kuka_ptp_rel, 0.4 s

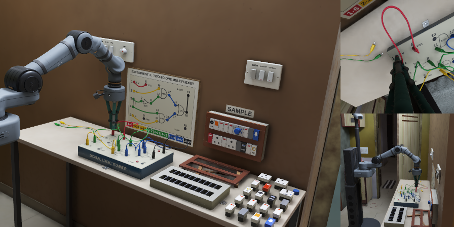R joints 6 2 55 73 -16 61 -36, 671 -85 98, 1 0 -100, 19 -98 0, 5. Torso joints 773. Base. Camera -688 -1132 682, 84 46 -28, 49 -87 7

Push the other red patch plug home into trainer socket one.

PTP_REL {A1 -0.03, A2 0.05, A3 2.28, A4 -0.78, A5 0.51, A6 -1.66, A7 0.49}
GRIP(0.0)
